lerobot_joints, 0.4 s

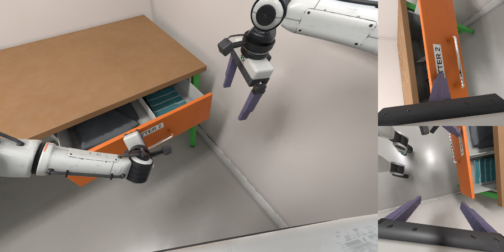R joints 91 43 -90 93 89 -86 -45, 520 -215 932, 8 4 -100, 99 8 8, 127. L joints 70 20 -122 94 8 -76 42, 554 123 740, 79 13 -59, -55 -25 -79, 0. Torso joints 360. Base. Head -9 53. Camera 143 -11 1321, 60 -9 -80, -15 -99 0
{"right_j1.pos": 90.9, "right_j2.pos": 43.4, "right_j3.pos": -90.3, "right_j4.pos": 92.8, "right_j5.pos": 88.6, "right_j6.pos": -85.5, "right_j7.pos": -45.0, "right_grip.pos": 99, "left_j1.pos": 69.8, "left_j2.pos": 19.9, "left_j3.pos": -121.9, "left_j4.pos": 94.4, "left_j5.pos": 8.0, "left_j6.pos": -75.8, "left_j7.pos": 41.9, "left_grip.pos": 0, "t1.pos": 359.7, "forward.pos": 0.0, "left.pos": 0.0, "turn_left.pos": 0.0, "pan.pos": -8.7, "tilt.pos": 52.7}

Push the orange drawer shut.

{"right_j1.pos": 90.8, "right_j2.pos": 43.5, "right_j3.pos": -90.3, "right_j4.pos": 92.8, "right_j5.pos": 88.6, "right_j6.pos": -85.5, "right_j7.pos": -45.0, "right_grip.pos": 99, "left_j1.pos": 69.0, "left_j2.pos": 19.4, "left_j3.pos": -122.2, "left_j4.pos": 88.1, "left_j5.pos": 4.4, "left_j6.pos": -73.1, "left_j7.pos": 41.8, "left_grip.pos": 0, "t1.pos": 359.6, "forward.pos": 0.0, "left.pos": 0.0, "turn_left.pos": 0.0, "pan.pos": -8.7, "tilt.pos": 52.7}
